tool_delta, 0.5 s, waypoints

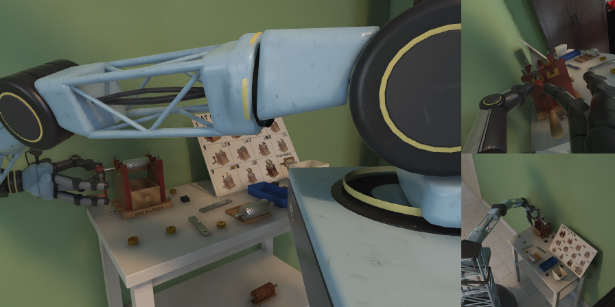R -401 224 836, 85 3 52, 44 47 -76, 15, tips 0 -21 175, 30 94 176, 0 18 177, -30 94 176. Base. Camera 1155, -1 22 98, 100 4 0

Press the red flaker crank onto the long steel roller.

R499503499500500500485t500520492i500500500m500467483r500500500 B500500500
